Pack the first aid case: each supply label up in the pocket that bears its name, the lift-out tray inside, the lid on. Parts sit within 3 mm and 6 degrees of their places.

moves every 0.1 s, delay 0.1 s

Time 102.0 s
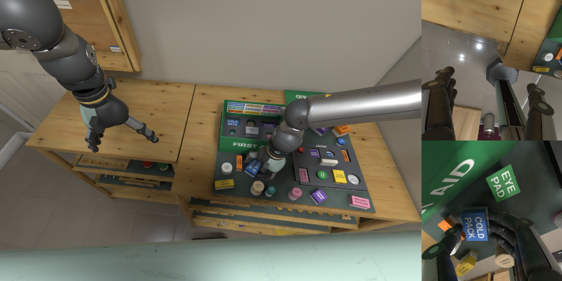C556 R547664325493600504579508439049t500436645i523503643m500502643r477502643e612552308 L443603318500600500600500505126t500576645i523426647m500426647r477426647e381510283

hold
hold
hold
Rt500509502
hold
Rt500508501
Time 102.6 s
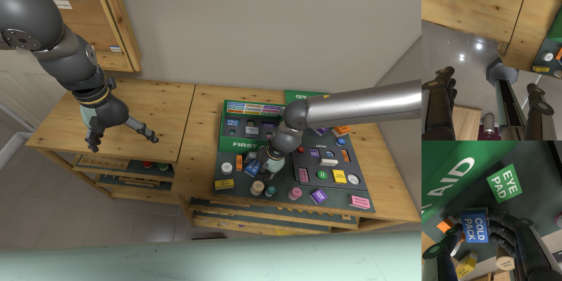C556 R546665325493600505579508439046t500439646i523503643m500502643r477502643e612553308 L443603319500600500600500505126t500576645i523426647m500426647r477426647e381510283

Rt500506500
Rt500506500
Rt500507500
Rt500508500
Rt500509501i500499501
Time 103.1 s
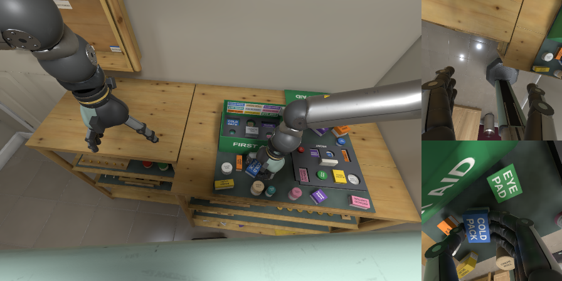C556 R546665325493600505579508439039t500446646i523503643m500503643r477503643e612553308 L443603319500600500600500505126t500576645i523426647m500426647r477426647e381510283

Rt500511500
Ri500497500m500498499r500498499
R500500499t500511500i500496498m500496498r500497498
Rt500511500r500495498
R500499499
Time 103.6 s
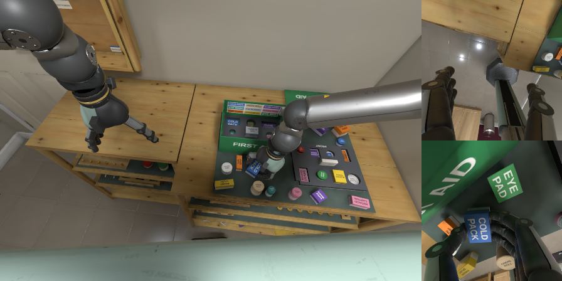C556 R546665326493600505579508439038t500449646i523504644m500504644r477504643e612553308 L443603319500600500600500505126t500576645i523426647m500426647r477426647e382510283

R500494499
R500487499
R500474499
R500462499e505477495
R500453500e506472493
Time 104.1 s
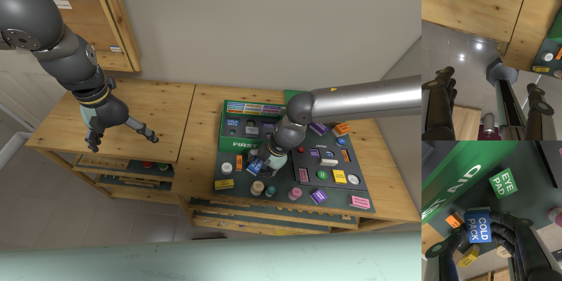C556 R546659325493600505579508439037t500449646i523504644m500504644r477504644e613549307 L443603318500600500600500505126t500576645i523426647m500426647r477426647e381510283

R499450501500501500500e505471492
R497457505500504500500e502476495
R494466514501508501500e497482499
R488479527502515502500
R483490540503523503500
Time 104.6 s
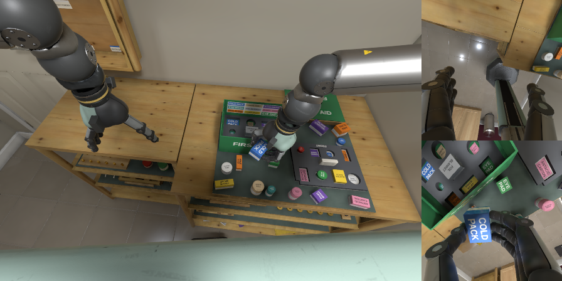C556 R544634330492599507573510432037t500449646i523504644m500504644r477504644e615535304 L443602319500600500600500505126t500576645i523426647m500426647r477426647e381510283

R478496551504529503500
R475499556505532503500
R474499558506533502500e459503526
R474499557507533501500e455502525
R477499551507529501500e457505521
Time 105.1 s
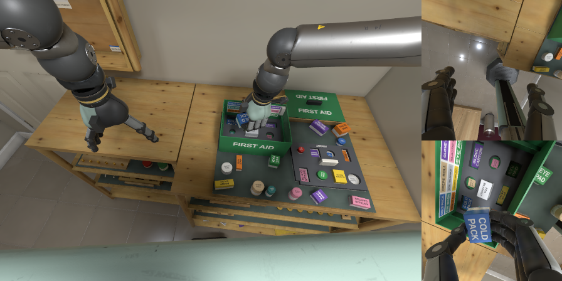C556 R533633357494598517529518406037t500449646i523504644m500504644r477504644e599536314 L443603318500600500600500505126t500576645i523426647m500426647r477426647e381510283

R480500544506525501500e460508517
R487501531504518500500e468507512
R493502518503511500500e477505508
R498501507502505500500
R500500501
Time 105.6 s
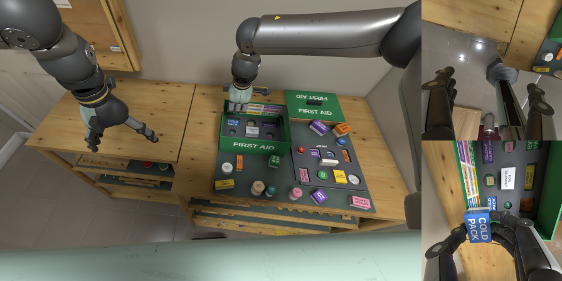C557 R524634378502597526489526404037t500449646i523504644m500504644r477504644e581538322 L443603318500600500600500505126t500576645i523426647m500426647r477426647e382510283

R501499499501500500500
hold
R501500499
R500503500499500500500
R500507501497500500500
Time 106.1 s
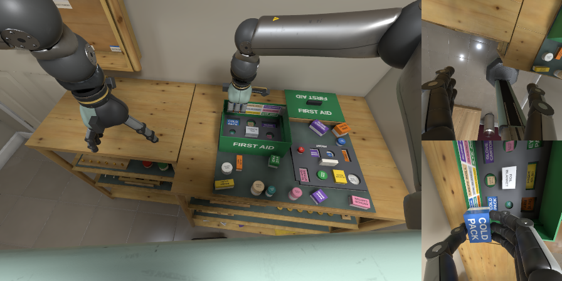C556 R524634379503596526488526404037t500449646i523504644m500504644r477504644e580539323 L443603318500600500600500505126t500576645i523426647m500426647r477426647e382510283

R500515503496500500500
R500523503496500500500
R501529501
R501531499
R501530498
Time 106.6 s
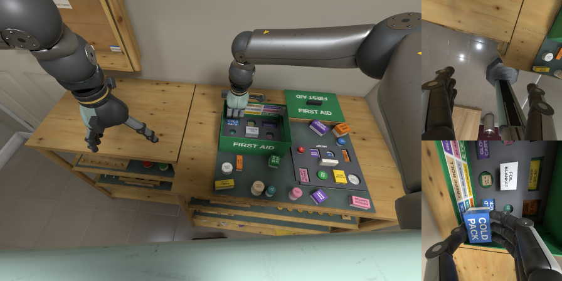C557 R523646380503598520488521403037t500449646i523504644m500504644r477504644e576545324 L443603318500600500600500505126t500576645i523426647m500426647r477426647e382510283

R501525498
R500517499500500501500
R500510499
R500504499
R501500499
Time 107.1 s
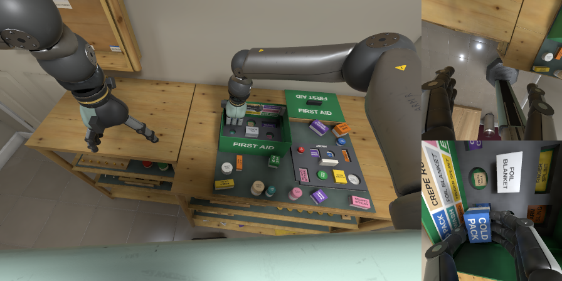C557 R523657380502598520488520403037t500449646i523504644m500504644r477504644e574553325 L443603318500600500600500505126t500576645i523426647m500426647r477426647e382510283

hold
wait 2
R501500500
R501501501
R501503500
R501505499
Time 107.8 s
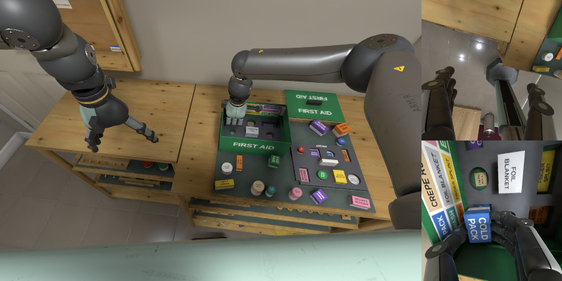C556 R524657381502598520488521403037t500449646i523504644m500504644r477504644e574553325 L443603318500600500600500505126t500576645i523426647m500426647r477426647e382510283

R501505499
R501504499
R501504499
R500505499
R500505499
